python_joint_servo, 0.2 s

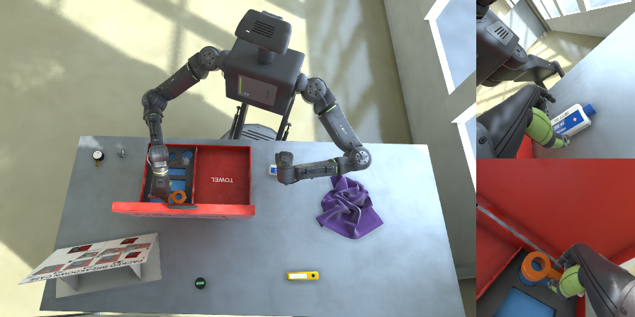R joints 51 41 -46 93 50 -66 17, 586 -210 903, 5 3 -100, 94 34 6, 7, tips 15 32 124, 15 63 125, 7 45 63, -10 43 56, -22 42 51. L joints 61 54 -71 118 111 -104 -102, 274 214 898, -3 0 -100, 98 21 -3, 50, tips 15 -2 124, 15 -91 126, 6 -44 74, -10 -41 66, -22 -39 59. Torso joints 414. Base. Camera 877 191 2278, -38 -12 -92, -35 94 2
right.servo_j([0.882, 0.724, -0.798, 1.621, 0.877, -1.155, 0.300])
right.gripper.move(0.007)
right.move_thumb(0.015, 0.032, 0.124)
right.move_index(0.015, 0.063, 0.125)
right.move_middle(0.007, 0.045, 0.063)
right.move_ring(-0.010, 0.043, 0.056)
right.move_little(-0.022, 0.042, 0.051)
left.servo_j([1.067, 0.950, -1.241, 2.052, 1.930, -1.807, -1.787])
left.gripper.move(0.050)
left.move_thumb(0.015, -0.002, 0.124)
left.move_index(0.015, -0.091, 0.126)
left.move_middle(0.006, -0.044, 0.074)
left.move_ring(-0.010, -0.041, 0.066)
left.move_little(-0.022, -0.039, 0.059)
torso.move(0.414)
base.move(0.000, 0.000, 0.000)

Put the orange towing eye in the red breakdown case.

right.servo_j([0.858, 0.721, -0.804, 1.615, 0.856, -1.128, 0.300])
right.gripper.move(0.000)
right.move_thumb(0.018, 0.055, 0.115)
right.move_index(0.019, 0.040, 0.116)
right.move_middle(0.006, 0.045, 0.062)
right.move_ring(-0.010, 0.044, 0.055)
right.move_little(-0.021, 0.041, 0.051)
left.servo_j([1.067, 0.951, -1.241, 2.054, 1.930, -1.806, -1.787])
left.move_middle(0.006, -0.044, 0.073)
left.move_little(-0.021, -0.039, 0.059)
